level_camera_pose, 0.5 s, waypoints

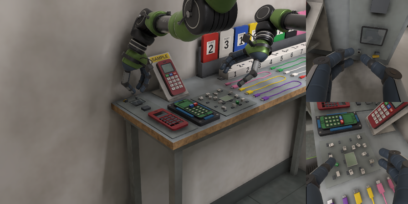R 262 452 1164, -70 69 -15, -36 -18 91, 85, tips 0 -51 146, 12 50 146, -12 50 146. L -71 492 1166, 1 98 20, -80 13 -58, 12, tips 0 15 146, 12 -14 147, -12 -13 146. Base. Camera 534, -1 42 91, 100 3 0
R565613541430569485464482591085t500500500i500500500m500500500 L482623541501598520420513442012t500500500i500500500m500500500 B500500500

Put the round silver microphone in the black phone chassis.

R565613541430570486464482591085i500500501m500500501 L481624543501598520420513442012
